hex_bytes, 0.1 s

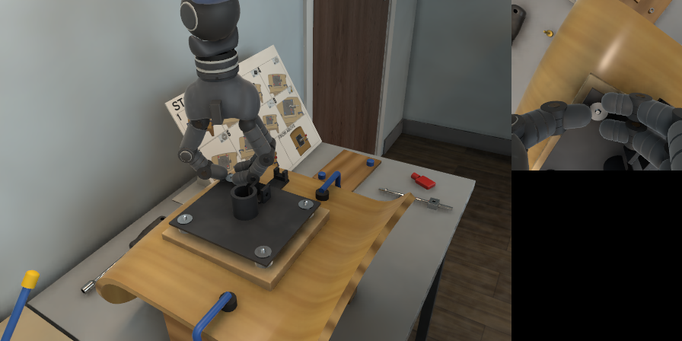R -65 394 595, 1 100 0, 100 -1 -10, 8, tips 0 -17 158, 15 14 160, -15 14 160. Base. Camera 625, -4 54 84, 100 7 0

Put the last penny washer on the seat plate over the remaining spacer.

7FD7FB816800800800FFF800800800800800800800800800800800800
